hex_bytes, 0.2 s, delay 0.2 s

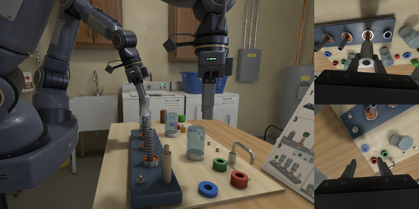R 111 76 359, 0 100 0, 23 0 97, 57. L -49 88 610, 30 95 -2, 4 1 100, 36. Base. Camera 280, 0 17 99, 100 0 0

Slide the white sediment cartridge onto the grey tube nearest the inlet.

8008008008008008007B387E7FF993800800800C28800800800
